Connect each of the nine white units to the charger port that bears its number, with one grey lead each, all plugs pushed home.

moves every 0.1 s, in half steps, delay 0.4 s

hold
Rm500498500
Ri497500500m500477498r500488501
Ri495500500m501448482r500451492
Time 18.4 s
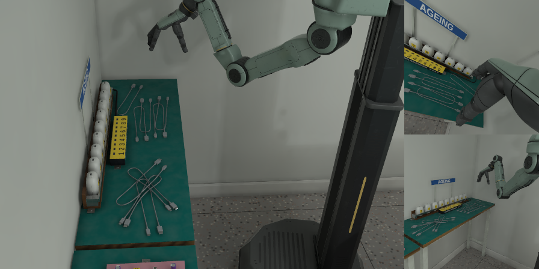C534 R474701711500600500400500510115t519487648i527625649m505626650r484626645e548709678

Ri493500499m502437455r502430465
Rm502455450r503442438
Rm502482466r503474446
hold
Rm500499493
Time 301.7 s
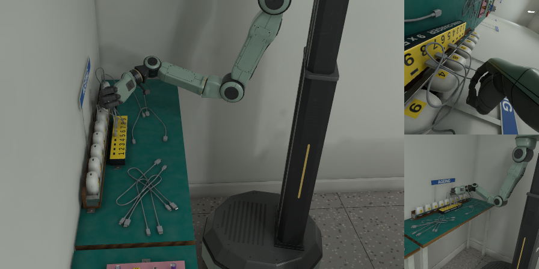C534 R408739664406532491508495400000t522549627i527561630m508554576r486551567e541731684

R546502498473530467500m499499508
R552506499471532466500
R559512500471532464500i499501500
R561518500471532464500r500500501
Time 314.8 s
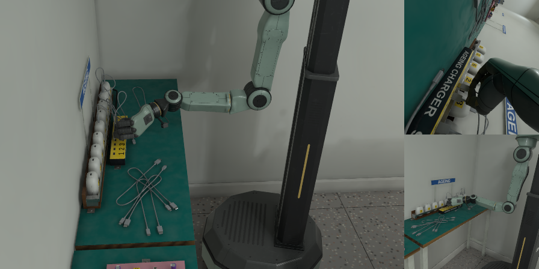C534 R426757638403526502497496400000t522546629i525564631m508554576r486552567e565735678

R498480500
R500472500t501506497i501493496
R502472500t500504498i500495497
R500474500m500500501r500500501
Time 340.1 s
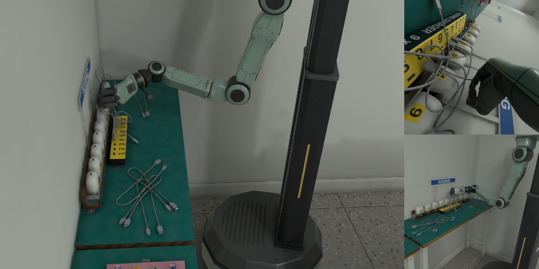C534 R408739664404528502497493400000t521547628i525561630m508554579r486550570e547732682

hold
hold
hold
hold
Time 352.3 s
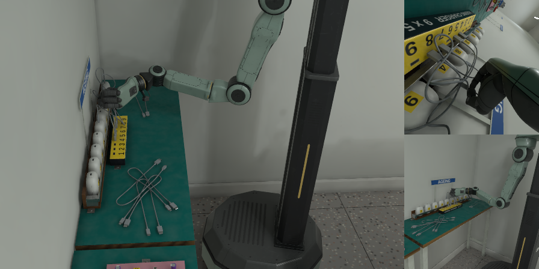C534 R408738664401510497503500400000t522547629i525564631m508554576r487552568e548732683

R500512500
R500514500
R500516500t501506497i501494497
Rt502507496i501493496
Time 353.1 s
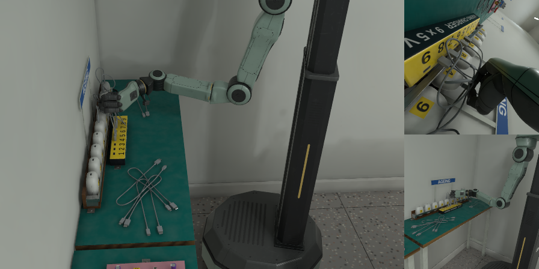C534 R408742664401510497503500400000t520547629i525564631m508554576r487552568e548732683

hold
R500512500t503511494i502488493m500500501
R500516500t505517490i504483489r500500501
R500520500t505518489i504482488
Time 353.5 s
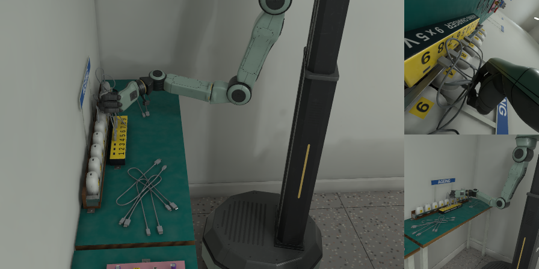C534 R408742664401510497503500400000t520548629i525564632m508554575r487552567e548732683

hold
R498518502i504481487m500500499
R498518500t505518488r500500499
hold
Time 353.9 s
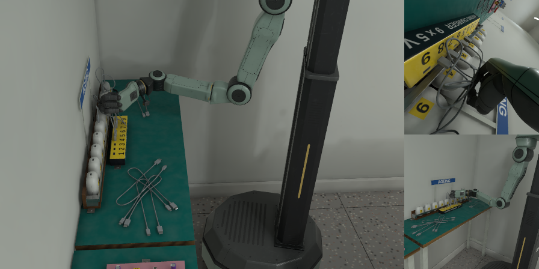C534 R408742664401510497503500400000t520548629i525564632m508554576r487552568e548732683

hold
R500520502
R500524502
R500526502
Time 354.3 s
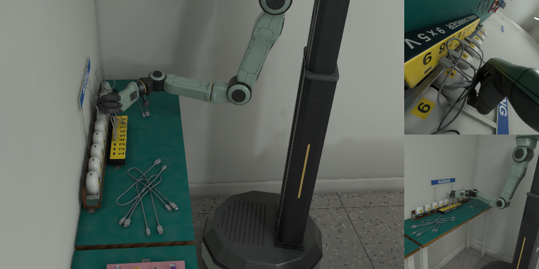C534 R408742664401510497503500400000t520548629i525564632m508554575r487552567e547732683

R498524502
R498526502
hold
hold
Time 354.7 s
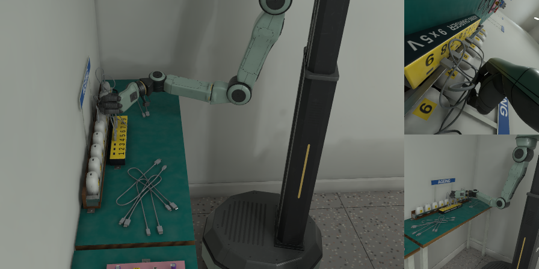C534 R408743664400509497503500400000t520548629i525564632m508554575r487552567e548732683

hold
hold
R498518500
R498510500t505518489i504482488
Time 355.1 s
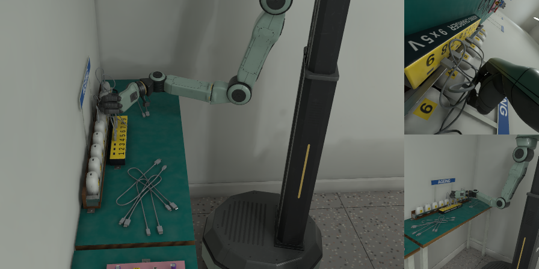C534 R408743664400509497503500400000t520548629i525564632m508554575r487552567e547732683

R498506500t504513492i503487491m500500503r500499503
R498502500t502506497i501494496m500499507r500497507
R498498500t502497500i500504499m500499512r500499509
Rt502492500i499509499r500499507
Rt502489500i499511499m500500506r500499506
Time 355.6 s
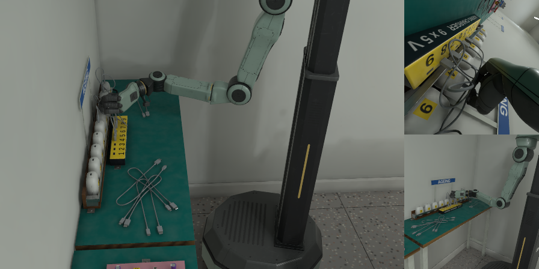C534 R408743664401510497503500400000t520548629i525564632m508554576r487552567e548733683

Rt500493500i499507500
Rt500498500i500502500m500500502
Ri500499500
hold
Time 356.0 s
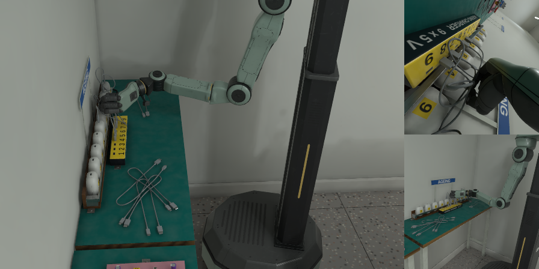C534 R407743664401511497503500400002t523541629i524572630m508552588r487549578e548732683

R500500500
R502498502
R514496502
R527494506t500501499i500499500m500500499
R545494516495502497500t500504498i500497499m500500497r500500497
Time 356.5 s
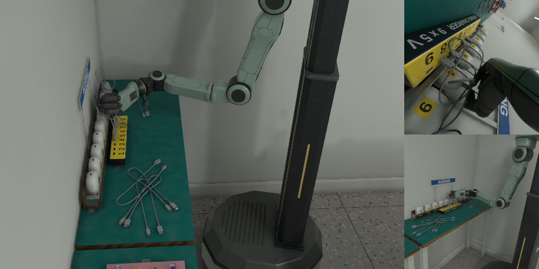C534 R408743664401510497503500400004t523539629i524574630m508552590r487548580e548732683

R556498529491506491500t499500500i500500501m499500500r499500500
R558502539483514478500t500499501i500501501r500500501
R555506545473522467500m500500502
R547510548469526462500
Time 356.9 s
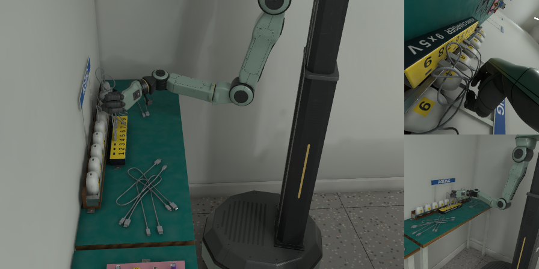C534 R414742666401512498502499400003t523540628i524573630m508552588r487548579e553734682

R541512547469526462500
R535514546469524462500
R533516546468526460500
R530516544468526460500
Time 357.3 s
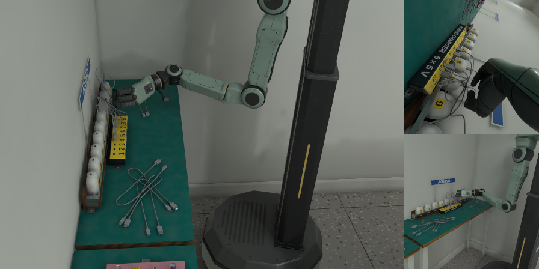C534 R427744677408538509482480404004t522540629i524574631m508552590r487548580e565735681

R528518543469526462500
R524518543469526462500
R524520543468524460500
R522520543470524460500
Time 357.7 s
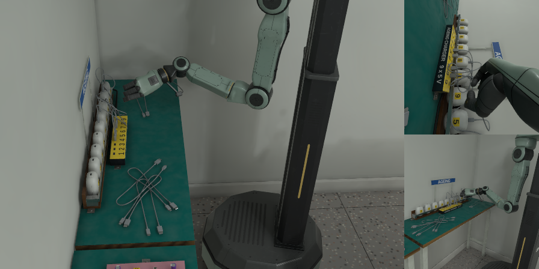C534 R435749688426566512457467416004t522540629i524574631m508552590r487548580e568735680

R522522541470526460500
R520524540468526460500
R519526538468524460500
R517528536469524462500
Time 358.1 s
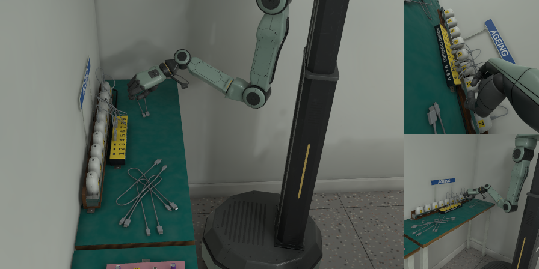C534 R442755697451587505432466436004t522540629i524574631m508552590r487548580e564735682

R515530534471524462500
R512530529470524460500
R511530523471524462500
R508524513478518473500
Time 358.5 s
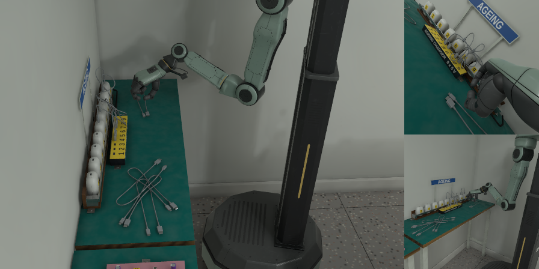C534 R447761705478597489412476458004t522540629i524574631m508552590r487548580e557734687

R503516506488510484500
R500508502495506491500
R500506500497504494500
hold
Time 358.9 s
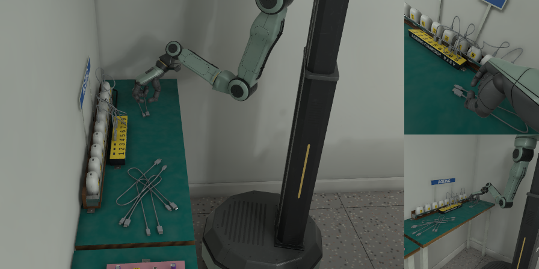C534 R450767708499596471403492476004t522540629i524574631m508552590r487548580e551732692

hold
hold
hold
hold
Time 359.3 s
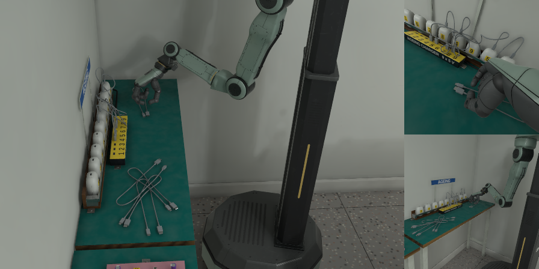C534 R450768708502595469403495478004t522540629i524574631m508552590r487548580e549732693

R501510496500504500500
R501522494500506500500
R501530492
R501530492500502502500
R501524494
R499516496500500500500
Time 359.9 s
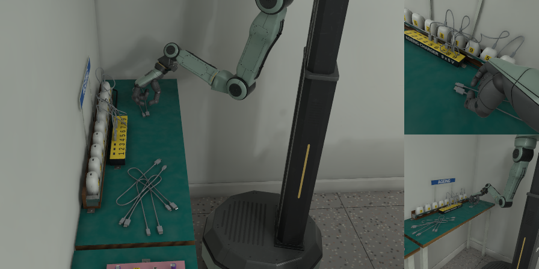C534 R450771707502595469402495481004t522540629i524574631m508552590r487548580e551732692

R500508498
hold
Rt500502500i500498500
Rt500505500i501495500
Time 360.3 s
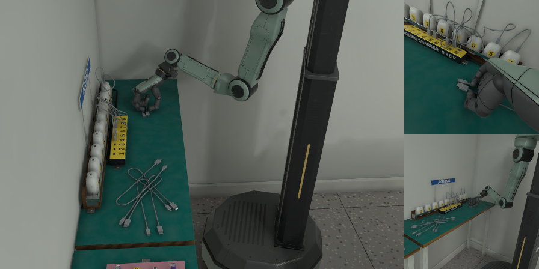C534 R450776706501595469402495481004t522540629i524573631m508552590r487548580e552733691

Rt500505500
Rt500504500i501495500
Rt500503500i500495500
Rt500503500i500495500
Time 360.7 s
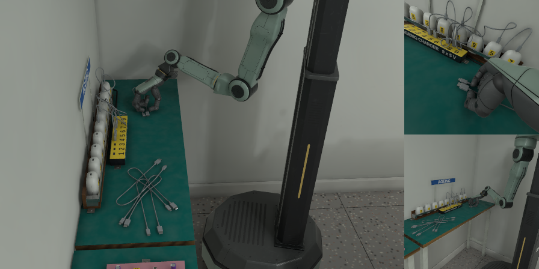C534 R450776706501595469402495481001t523542629i524572631m508552590r487548580e552733691

Rt500503500i500500499
Rt500504500i500501499
Rt500504500
R500496500t500501500
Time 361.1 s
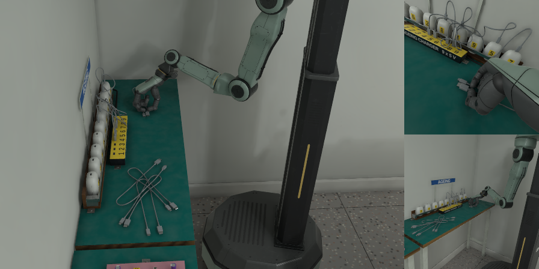C534 R450776706501595469402495481000t523546629i525568632m508552590r487548580e552733691

R500490502t500501498i500497499m500500499r500500499
R499484504t501503497i501494498m500500497r500500497
R499480508t501504498m500499496r500500496
R499476508t501504498i501496498m500500496r500500496
